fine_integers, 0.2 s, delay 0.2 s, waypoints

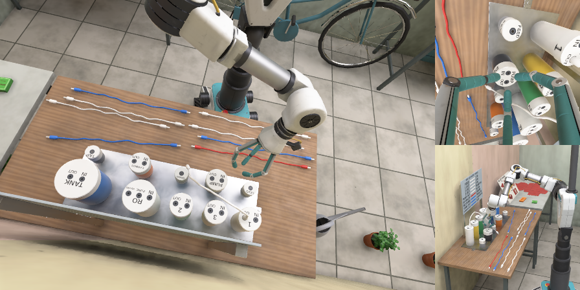R 610 -158 194, 18 -38 -91, 71 -59 39, 30, tips 0 -22 200, 19 11 200, -18 11 199. Base. Camera 808 -358 909, -36 17 -92, 13 98 13
61000,-15848,19355,24770,11004,188,3005,0,-2164,19990,1858,1054,19956,-1822,1098,19940,0,0,0

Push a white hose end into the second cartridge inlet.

53677,-21411,12116,22511,13534,-784,2964,0,-2082,19922,1785,1021,19922,-1878,1036,19931,-2,71,0
